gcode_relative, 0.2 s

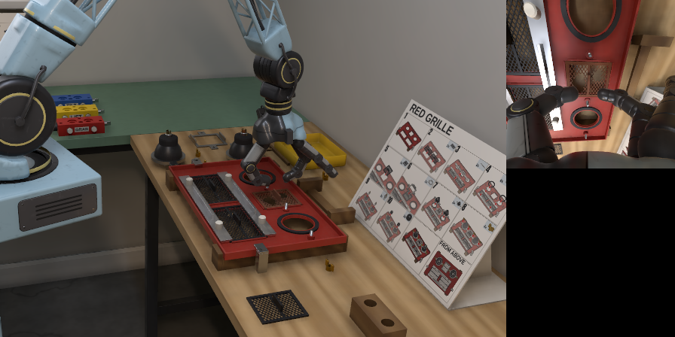R 660 -41 46, 8 -3 -100, 95 -30 9, 30, tips 0 -32 157, 30 125 157, 0 21 160, -30 125 157. Camera -332 -1118 728, 59 70 -41, 78 -62 6

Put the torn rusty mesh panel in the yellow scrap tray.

G91 G1 X0.0 Y-0.1 Z0.0 A0.0 B0.0 C0.0 S23.8
M100 (thumb) 0.0 3.5 -0.1
